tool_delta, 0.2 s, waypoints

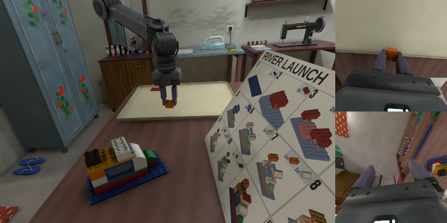R -483 139 383, 0 100 0, 94 0 35, 94. L -16 283 650, 0 100 0, 98 0 -20, 30. Base. Camera 351, -4 45 89, 100 9 0

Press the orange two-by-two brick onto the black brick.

R500500500 L452487487500500490489 B500500500
